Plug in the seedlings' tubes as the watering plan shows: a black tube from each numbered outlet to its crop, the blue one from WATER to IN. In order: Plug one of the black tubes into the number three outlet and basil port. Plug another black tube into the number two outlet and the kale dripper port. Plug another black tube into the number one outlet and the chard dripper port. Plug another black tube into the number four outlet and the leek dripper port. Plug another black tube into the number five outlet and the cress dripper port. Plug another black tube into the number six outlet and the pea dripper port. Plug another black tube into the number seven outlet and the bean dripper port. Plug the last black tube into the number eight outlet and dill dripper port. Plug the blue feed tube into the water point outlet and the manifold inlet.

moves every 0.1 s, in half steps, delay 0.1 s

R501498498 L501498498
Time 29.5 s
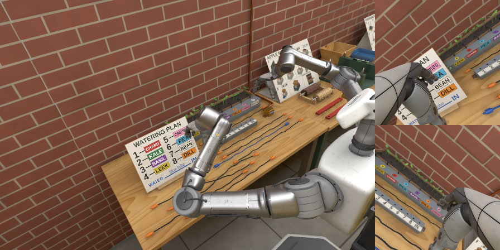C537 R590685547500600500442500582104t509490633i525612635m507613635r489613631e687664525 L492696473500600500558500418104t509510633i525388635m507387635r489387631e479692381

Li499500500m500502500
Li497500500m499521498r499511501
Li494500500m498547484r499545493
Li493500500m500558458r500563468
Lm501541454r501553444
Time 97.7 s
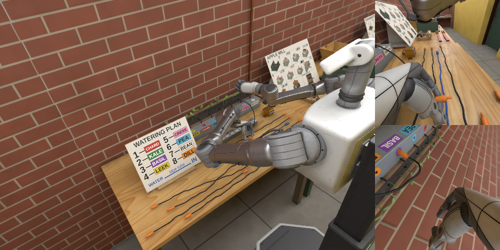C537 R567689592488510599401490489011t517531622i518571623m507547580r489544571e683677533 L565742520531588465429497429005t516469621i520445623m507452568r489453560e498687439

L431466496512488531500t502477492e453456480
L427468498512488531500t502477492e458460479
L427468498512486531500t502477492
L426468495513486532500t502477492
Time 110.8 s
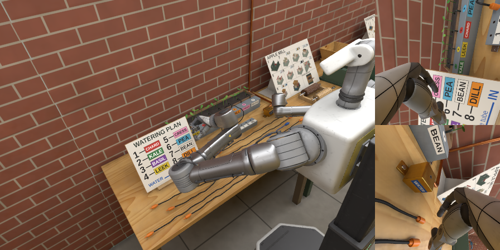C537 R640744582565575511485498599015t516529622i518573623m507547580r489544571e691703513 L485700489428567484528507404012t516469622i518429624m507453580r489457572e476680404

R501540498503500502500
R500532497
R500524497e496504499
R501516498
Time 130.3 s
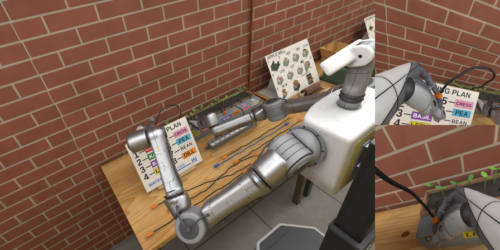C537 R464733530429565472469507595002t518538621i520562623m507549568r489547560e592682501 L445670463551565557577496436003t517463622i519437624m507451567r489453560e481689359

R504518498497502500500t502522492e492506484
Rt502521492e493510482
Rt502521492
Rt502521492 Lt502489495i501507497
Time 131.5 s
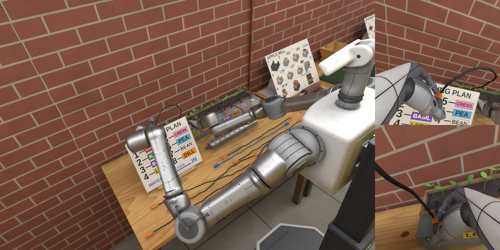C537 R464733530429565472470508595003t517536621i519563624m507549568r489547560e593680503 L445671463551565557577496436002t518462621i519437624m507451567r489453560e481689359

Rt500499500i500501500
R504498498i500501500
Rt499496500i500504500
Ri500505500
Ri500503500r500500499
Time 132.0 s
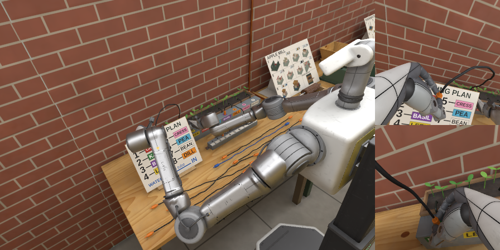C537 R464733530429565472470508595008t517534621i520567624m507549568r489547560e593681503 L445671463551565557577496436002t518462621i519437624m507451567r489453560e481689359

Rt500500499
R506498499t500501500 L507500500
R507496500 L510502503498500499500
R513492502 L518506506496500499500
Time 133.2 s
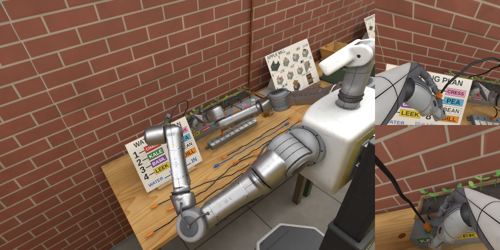C537 R475723533430566473470508595011t516531622i518570624m507547578r489543570e608675520 L463681472552571548576488436002t518462621i519437624m507451567r489453560e483693362

R552428494506496489500 L575538534487500500500t502489496i502510496e506522535
R554422488506496489500 L575540534487500500500t502487495i502512495
R555418486505496486500e530422543 L574538535487500500500t502485494i502514493
R559416484506496485500e528414539 L575538536486502499500t502482493i502516492
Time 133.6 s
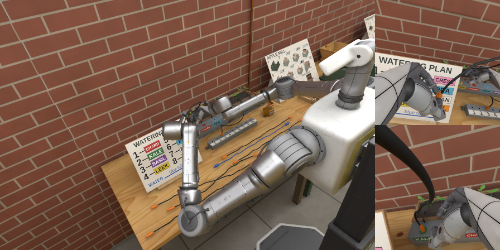C537 R487708531435572475470506595011t516531622i518571624m507547579r489543571e617662531 L478690479551575541577482438002t518462621i519437624m507451567r489453560e485698369

R564420485508496483500e532416534 L575540536486502499500t502487495i502511495r500500499
R568428486508496483500e536424529 L574540535487500500500t501490496i501508497
R574434488506496482500e538424526 L574538535486500502500
R580442493506496482500e548434523 L572538537487500500500t502489495i502510496
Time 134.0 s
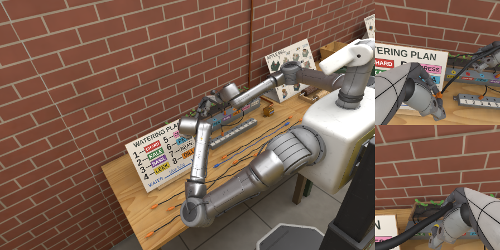C537 R501693529444580478469504595011t516531622i518571624m507547579r489543571e626646538 L494699487551579533576476440002t518462622i519437624m507451567r489453560e487702380

R585450496506496485500e552440521 L567540540487500500500
R591460498506496485500e560446520 L559542544489500502500t501490496i501509496
R599470502506496485500e570448517 L554542548492500501500t501490496i501509496
R601478506505496484500 L548542553493500500500t501490496r500500501
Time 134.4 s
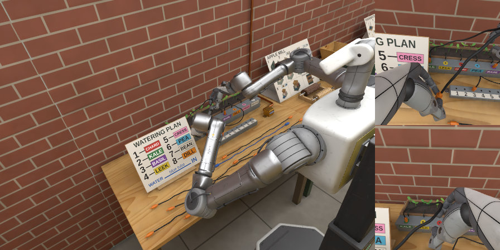C537 R519683529453586481467503594011t516531622i518571624m507547579r489543571e639635542 L507709496551582526576471443002t518462621i519437624m507451567r489453559e491706393

R601484508505496484500 L541542556494500501500t501490496
R599494512506496485500 L534544558497500500500t502489496i502510496
R593506512508496483500 L529544562t501487494i502512494
R586518515507496480500e559480502 L520544563t502484493i503514493
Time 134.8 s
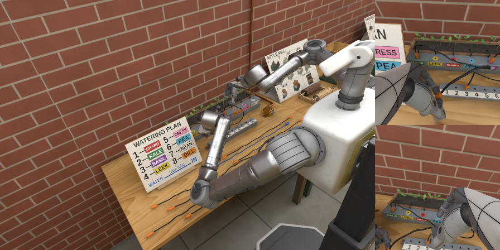C537 R541682531462591485465501594011t516531622i518571624m507547579r489543571e656629544 L515719508551583522576468444002t518462621i519437624m507451567r489453560e496709404

R578530516508496479500e546484499 L513542560506500502500t502482492i503516491
R571542518508496479500e538496499 L510538553512500501500t502480491i503518490
R564554518508496479500e528510499 L509536544516498499500t503478490i504520489
R556564522511496478500e517518500 L507532538520498500500t503478490
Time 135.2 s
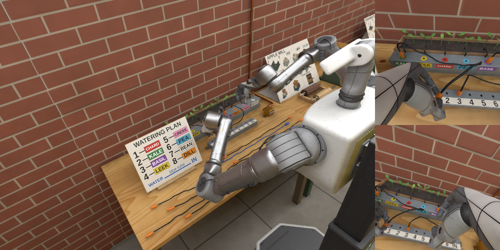C537 R556688535474596489463501593011t516531622i518571624m507547579r489543571e663627543 L518727520551582524576470442002t518462621i520437624m507451567r489453560e501710409

R548576523512496477500e502526501 L506530529524498501500t503479490i500521488
R542580524512496477500e494532501 L506526519527498500500t503478490
R536578522511496478500e493530502 L503520510528498499500t503478490
R531570518509498482500 L502516504528500499500t503477490i504521489
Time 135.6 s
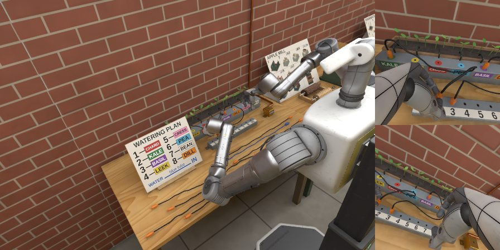C537 R568706541492600498460499592011t516531622i518571624m507547579r489543571e666634544 L520734528551577539576480438002t518462622i519437624m507451567r489453560e508717406

R525560516508498483500 L502512501527500500500t503477489
R522550514508498486500 L501510498523498500500t503477489
R519542512507498490500 L501508498518498499500t503478489
R515532506503498492500 L503504500516500499500t503480490i503519489
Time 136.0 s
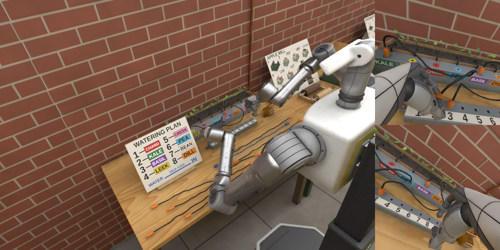C537 R574718545503600503458499591011t516531622i518571624m507547579r489543571e665638544 L520736529551570550576490436001t518462622i520438624m507451567r489453560e512721401

R509522504502500494500 L501502498510500500500t502485493i501513493r500500499
R506510502502500497500 L500500497506500499500t502489495i501509496
R503502500
L500500497503498500500
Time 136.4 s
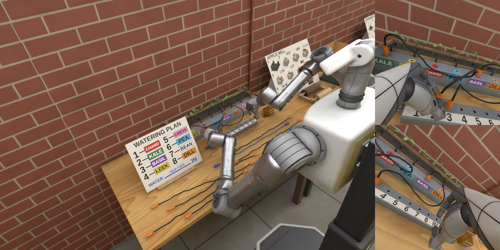C537 R576723546507600505458499591011t516531622i518571624m507547579r489543571e664641544 L520737530552565555576495435002t518462622i519437624m507451567r489453560e515724398

hold
L501498498
hold
hold
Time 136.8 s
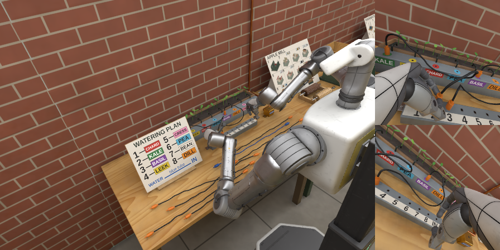C537 R576723546507600505458499591011t516531622i518571624m507547579r489543571e664641544 L520737530551565557577496436002t518462622i519437624m507451567r489453559e516724398

hold
R498498496 L500498497
hold
hold
hold
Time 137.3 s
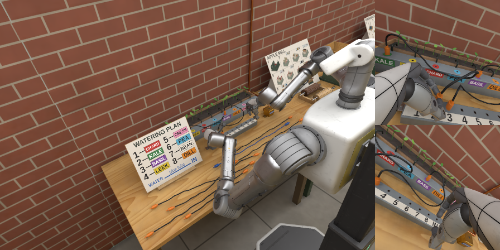C537 R576723546507600505458499591011t516531622i518571624m507547579r489543571e664641544 L520737529551565557577496436002t518462622i519437624m507451567r489453559e516724398

L498500499
L497502500
L499504502500502500500
L499506502
L497506500
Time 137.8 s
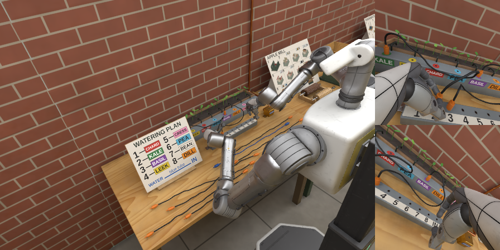C537 R576723546507600505458499591011t516531622i518571624m507547579r489543571e664641544 L520738530552565556576495435002t518462622i519437624m507451567r489453559e515724398

L500508500
L500508500
L501508498
L500504497
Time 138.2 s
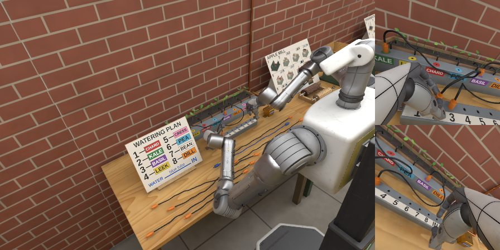C537 R576723546507600505458499591011t516531622i518571624m507547579r489543571e664641544 L519740530552565556576495435002t518463622i519437624m507451567r489453559e516724398

L500502497
hold
Li502510495r500500501
Lt502486494i502512494
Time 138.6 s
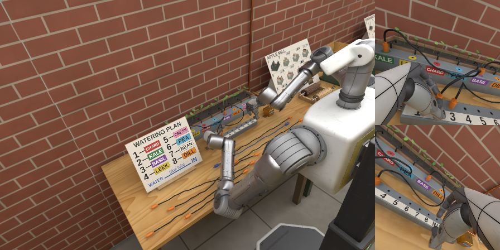C537 R576723546507600505458499591011t516531622i518571624m507547579r489543571e664641544 L519740530552565556576496435002t518463622i519438624m507451567r489453560e516724398

Lt502483494i502514493
L501500498t503480492i503517491
L501506498t503478490i504519489
L500510497t503477489i504520488
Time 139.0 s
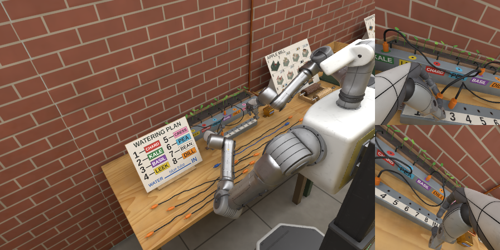C537 R576723546507600505458499591011t516531622i518571624m507547579r489543571e664641544 L519741530552565556576496435002t518462622i519438624m507451567r489453560e516724398

L500514497t503477489
L498516499t503477489
L498518499t503477490
R500500500 L498520499500500500500t503477490
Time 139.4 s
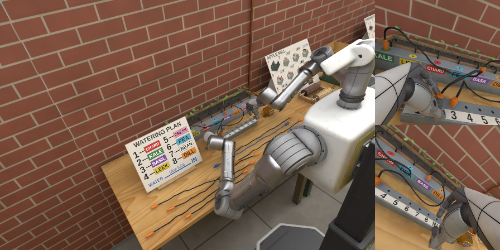C537 R576723546507600505458498591011t516531622i518571624m507547579r489543571e664641544 L519742530552564556576496435002t518462621i520438624m507451567r489453560e517725397

L500524500t503477490i503520489
L500522500t503477490
Lt502478491i503521487
L501518498t502478491
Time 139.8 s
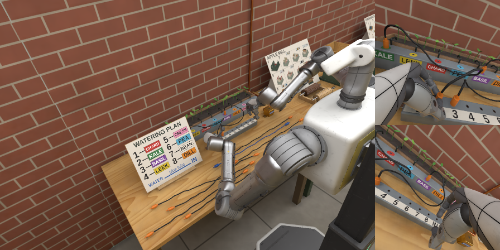C537 R576723546507600505458498591011t516531622i518571624m507547579r489543571e664642544 L519743530552564557576496435002t518463621i519438623m507451567r489453560e517725397

Lt502478491
Lt502478491
Lt502478491
Lt502478491
L503514500t502478491
L503506500t502478491
L503498500t502483494i502516491e493494502
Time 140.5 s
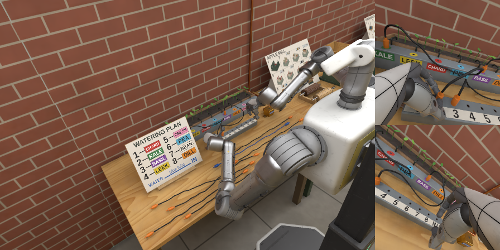C537 R576723546507600505458499591011t516531622i518571624m507547579r489543571e664642544 L519744530552564556576496435002t518463621i520438623m507451567r489453560e517725397

L503496500t500494498i500506497e493494502
Lt500500499i501500500
Lt500501499i501499500
Li501499500
